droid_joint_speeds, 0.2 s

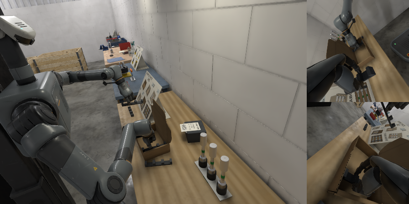R joints 27 43 -59 113 39 -57 -9, 471 -45 863, 13 -17 -98, 30 95 -13, 9, tips 17 29 123, 25 65 125, 6 44 66, -13 42 59. L joints 8 76 -14 134 80 -68 -39, 458 251 1031, 20 24 -95, -17 96 21, 9, tips 17 -29 124, 25 -66 125, 6 -44 66, -13 -43 59. Torso joints 748. Base. Camera 273 -745 1548, 30 83 -48, 91 -40 -13

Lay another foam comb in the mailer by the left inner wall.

[-0.13, -0.08, -0.10, -0.12, -0.36, 0.17, 0.03, 1.00, 0.000, 0.000, 0.000, 0.000, 0.000, 0.000, 0.000, 0.000, 0.000, 0.000, 0.000, 0.000, -0.01, 0.00, 0.01, 0.00, 0.01, 0.00, -0.01, 1.00, 0.000, 0.000, 0.000, 0.000, 0.000, 0.000, 0.000, 0.000, 0.000, 0.000, 0.000, 0.000, 0.000, 0.000, 0.000, 0.00]
